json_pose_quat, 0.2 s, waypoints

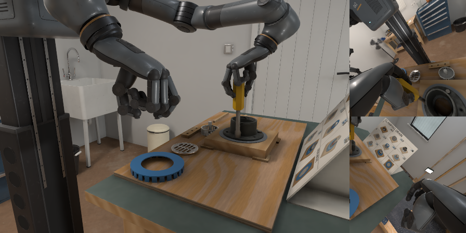R 482 -202 205, 1 0 -100, 99 16 1, 9, tips 17 29 107, 25 64 109, 6 44 75, -13 40 67. L 561 192 193, 1 0 -100, 87 49 1, 20, tips 17 -30 123, 25 -65 124, 6 -68 124, -14 -43 56. Base. Camera 690 -535 319, -41 87 -27, 91 42 0
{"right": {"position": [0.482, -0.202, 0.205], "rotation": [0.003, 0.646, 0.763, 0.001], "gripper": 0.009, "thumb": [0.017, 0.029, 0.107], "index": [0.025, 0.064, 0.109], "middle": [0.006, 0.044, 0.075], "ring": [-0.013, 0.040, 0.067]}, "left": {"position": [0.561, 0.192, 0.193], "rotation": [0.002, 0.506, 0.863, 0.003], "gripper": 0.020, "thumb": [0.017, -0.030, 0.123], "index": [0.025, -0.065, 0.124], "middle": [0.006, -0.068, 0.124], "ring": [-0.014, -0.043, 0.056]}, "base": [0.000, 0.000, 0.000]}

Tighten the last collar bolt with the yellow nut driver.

{"right": {"position": [0.482, -0.203, 0.204], "rotation": [0.002, 0.648, 0.761, 0.002], "gripper": 0.010, "index": [0.026, 0.065, 0.109]}, "left": {"position": [0.562, 0.191, 0.193], "rotation": [0.002, 0.441, 0.898, 0.005], "gripper": 0.023, "thumb": [0.018, -0.029, 0.123], "index": [0.025, -0.068, 0.124], "middle": [0.006, -0.070, 0.125], "ring": [-0.013, -0.042, 0.056]}, "base": [0.000, 0.000, -0.001]}
